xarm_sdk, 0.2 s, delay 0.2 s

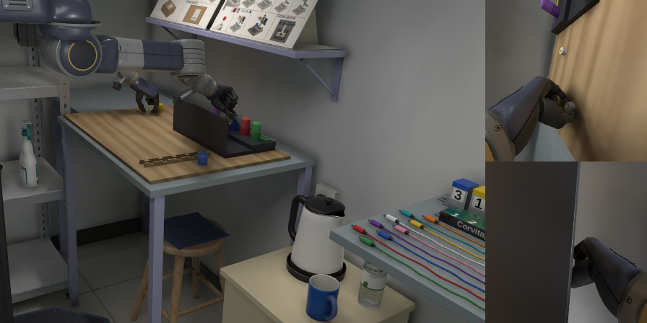R 692 105 930, 57 -41 -71, 62 79 4, 6, tips 15 33 124, 16 63 125, 6 45 63, -10 42 56, -22 42 51. L 529 484 867, 22 36 -91, -85 53 0, 10, tips 15 -28 124, 15 -63 125, 6 -43 75, -10 -40 66, -22 -39 60. Base. Camera -171 -1325 1368, 51 79 -34, 85 -51 8
right.set_servo_cartesian([691.8, 104.6, 930.0, 177.1, 44.6, 139.8])
right.set_gripper_position(50)
right.move_thumb(14.9, 33.4, 124.0)
right.move_index(15.5, 63.2, 124.7)
right.move_middle(6.4, 44.8, 62.7)
right.move_ring(-10.0, 42.3, 56.1)
right.move_little(-22.0, 41.8, 50.9)
left.set_servo_cartesian([529.5, 483.8, 866.9, 180.0, 25.0, -122.0])
left.set_gripper_position(90)
left.move_thumb(15.2, -27.9, 124.1)
left.move_index(15.2, -63.2, 125.1)
left.move_middle(6.3, -43.1, 74.5)
left.move_ring(-9.9, -40.2, 65.8)
left.move_little(-21.6, -39.2, 59.7)
base.move(0.0, 0.0, 0.0)

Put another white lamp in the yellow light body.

right.set_servo_cartesian([658.5, 74.4, 969.4, 177.3, 41.6, 137.5])
right.set_gripper_position(222)
right.move_thumb(14.8, 18.7, 124.0)
right.move_index(14.5, 75.0, 124.7)
right.move_middle(6.3, 42.9, 71.4)
right.move_ring(-9.9, 40.5, 62.1)
right.move_little(-21.5, 39.7, 54.5)
left.set_servo_cartesian([529.3, 482.5, 872.3, 180.0, 24.9, -122.3])
left.set_gripper_position(0)
left.move_thumb(16.1, -34.8, 122.9)
left.move_index(16.2, -57.0, 123.9)
left.move_middle(6.3, -43.1, 72.1)
left.move_ring(-9.9, -40.2, 63.8)
left.move_little(-20.6, -39.2, 57.7)
